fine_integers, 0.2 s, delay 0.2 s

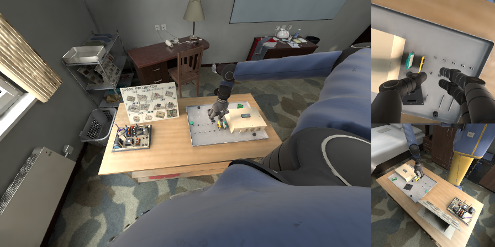R 555 -501 933, 0 0 -100, 12 99 0, 28, tips 0 -26 177, 15 24 178, -15 24 178. Base. Head -26 53. Camera 122 -42 1650, 54 -26 -80, -43 -90 0
55504,-50102,93318,1836,31347,21,2754,0,-2581,17662,1517,2420,17777,-1517,2427,17809,0,0,0,-4456,9200

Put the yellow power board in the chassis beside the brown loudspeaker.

54598,-54283,91824,5079,31016,-126,2739,0,-2608,17671,1517,2345,17766,-1517,2438,17804,4,-7,-4,-4453,9200
